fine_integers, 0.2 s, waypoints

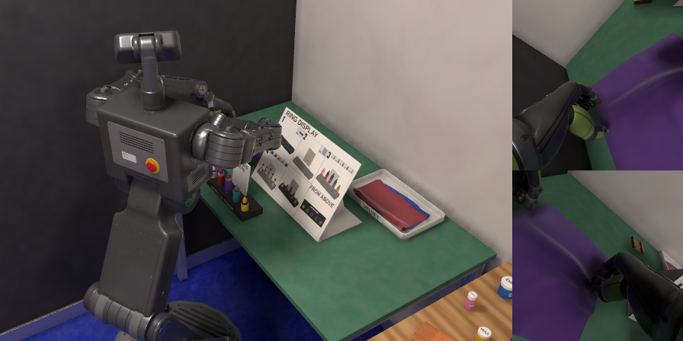R 544 29 22, 2 3 -100, 86 -50 0, 0, tips 16 40 124, 21 54 124, 5 50 121, -12 55 122, -27 57 109. L 670 192 44, 1 4 -100, -82 57 1, 46, tips 15 -17 125, 21 -78 125, 4 -78 125, -12 -78 122, -27 -80 109. Base. Camera -1089 -950 1347, 70 39 -59, 49 -87 1
54397,2898,2230,-27114,-15588,-525,0,1594,4020,12387,2053,5374,12387,472,4958,12101,-1232,5475,12189,-2724,5664,10918,67032,19167,4412,-14506,27527,382,4609,1489,-1651,12470,2085,-7751,12509,391,-7771,12499,-1225,-7826,12163,-2730,-8006,10925,0,0,0

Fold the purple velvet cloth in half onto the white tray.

54522,2770,2902,-27118,-15586,-521,0,1662,4547,12219,2013,4716,12115,402,4813,12013,-1233,5467,12191,-2717,5660,10919,66973,19127,4024,-14351,27527,375,4628,1507,-1635,12482,2082,-7756,12506,389,-7735,12535,-1227,-7808,12160,-2736,-7988,10927,8,-23,-2
